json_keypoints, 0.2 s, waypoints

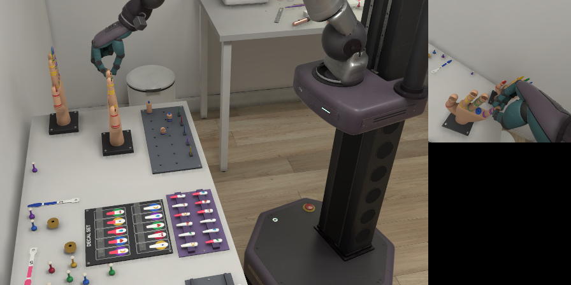R 624 -254 980, 5 -1 -100, 94 -33 5, 4, tips 15 36 124, 24 55 125, 6 56 125, -10 41 59, -21 40 54. Base. Camera 922 966 1629, -37 -72 -58, -90 44 1
{"arm": {"points": [618.3, -252.9, 1099.8, 612.4, -250.3, 979.4, 635.1, -258.3, 980.5], "thumb": [15.5, 36.2, 123.8], "index": [23.7, 54.7, 125.3], "middle": [6.1, 56.0, 124.7], "ring": [-9.5, 40.9, 59.4], "little": [-20.9, 40.4, 54.0]}, "base": [0.0, 0.0, 0.000]}

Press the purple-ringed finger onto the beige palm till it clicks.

{"arm": {"points": [620.7, -252.9, 1099.6, 615.3, -250.4, 979.4, 634.2, -256.9, 980.1], "thumb": [17.6, 57.3, 115.9], "index": [21.3, 44.3, 121.4], "middle": [5.5, 45.6, 120.2], "ring": [-10.5, 42.1, 56.5], "little": [-21.1, 41.8, 51.1]}, "base": [-0.6, 0.4, 0.000]}
